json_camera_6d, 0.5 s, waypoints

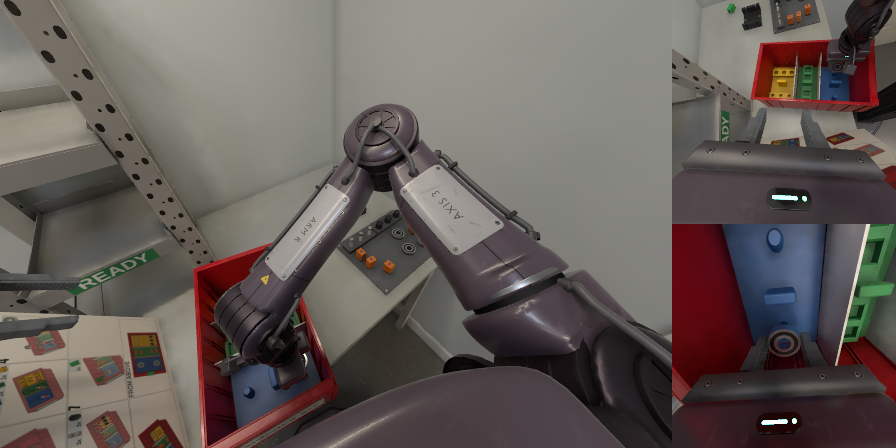R -90 311 510, 8 67 74, -44 -64 63, 46. L -387 112 323, 46 22 86, 46 77 -44, 50. Base. Head -24 45. Camera 644, 0 -70 -71
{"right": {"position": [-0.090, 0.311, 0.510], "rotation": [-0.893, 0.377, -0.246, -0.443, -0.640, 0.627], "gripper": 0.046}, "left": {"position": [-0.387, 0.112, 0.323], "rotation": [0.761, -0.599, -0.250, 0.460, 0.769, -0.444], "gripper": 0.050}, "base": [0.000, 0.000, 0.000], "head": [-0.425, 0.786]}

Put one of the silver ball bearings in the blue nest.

{"right": {"position": [-0.090, 0.335, 0.534], "rotation": [-0.893, 0.376, -0.248, -0.444, -0.641, 0.627], "gripper": 0.036}, "left": {"position": [-0.387, 0.112, 0.322], "rotation": [0.762, -0.598, -0.249, 0.459, 0.770, -0.444], "gripper": 0.050}, "base": [0.000, 0.000, 0.001], "head": [-0.422, 0.786]}
